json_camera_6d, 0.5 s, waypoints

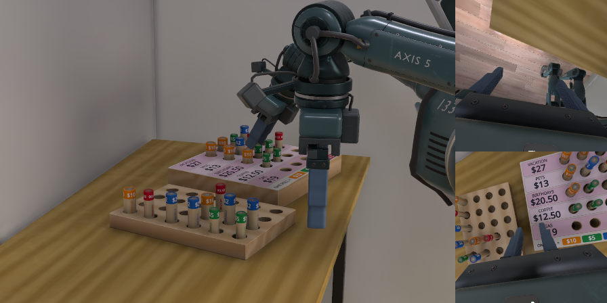R 61 -25 1626, -42 77 49, 51 -25 83, 33. L 110 59 927, 0 96 28, 13 -28 95, 110. Base. Camera 583, 0 -96 -28
{"right": {"position": [0.061, -0.025, 1.626], "rotation": [-0.752, -0.594, 0.286, 0.508, -0.246, 0.826], "gripper": 0.033}, "left": {"position": [0.110, 0.059, 0.927], "rotation": [-0.992, -0.040, 0.120, 0.126, -0.281, 0.951], "gripper": 0.110}, "base": [0.000, 0.000, 0.000]}

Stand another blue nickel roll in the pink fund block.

{"right": {"position": [0.004, 0.043, 1.461], "rotation": [-0.810, -0.557, 0.180, 0.376, -0.259, 0.890], "gripper": 0.033}, "left": {"position": [0.110, 0.059, 0.927], "rotation": [-0.992, -0.040, 0.121, 0.127, -0.281, 0.951], "gripper": 0.110}, "base": [0.000, 0.000, 0.000]}
